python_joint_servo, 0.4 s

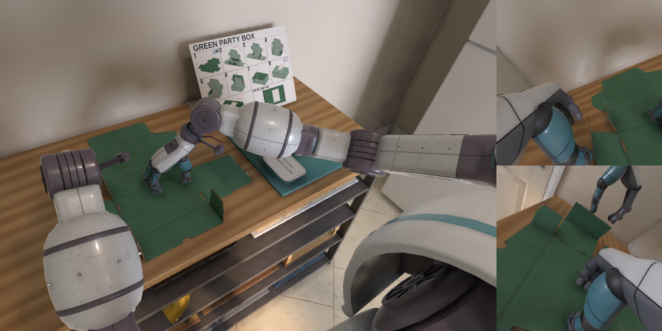R joints 58 9 -57 74 61 -64 -35, 702 179 884, 6 0 -100, 17 99 1, 55, tips 21 20 153, 30 96 155, 6 96 154. L joints 25 31 2 109 25 -80 21, 690 407 1001, 14 -7 -99, -97 -22 -13, 56, tips 22 -19 153, 30 -96 155, 6 -96 154. Torso joints 556. Base. Camera 64 425 1650, 54 -46 -71, -57 -82 9
right.servo_j([1.020, 0.156, -0.988, 1.295, 1.071, -1.126, -0.608])
right.gripper.move(0.055)
right.move_thumb(0.021, 0.020, 0.153)
right.move_index(0.030, 0.096, 0.155)
right.move_middle(0.006, 0.096, 0.154)
left.servo_j([0.444, 0.548, 0.039, 1.906, 0.430, -1.393, 0.372])
left.gripper.move(0.056)
left.move_thumb(0.022, -0.019, 0.153)
left.move_index(0.030, -0.096, 0.155)
left.move_middle(0.006, -0.096, 0.154)
torso.move(0.556)
base.move(0.000, 0.000, 0.000)

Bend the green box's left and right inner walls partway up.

right.servo_j([1.031, 0.166, -0.984, 1.331, 1.064, -1.152, -0.578])
right.move_thumb(0.022, 0.022, 0.153)
right.move_index(0.030, 0.100, 0.155)
left.servo_j([0.448, 0.551, 0.031, 1.918, 0.471, -1.386, 0.347])
left.move_thumb(0.022, -0.019, 0.152)
left.move_index(0.030, -0.097, 0.155)
torso.move(0.555)
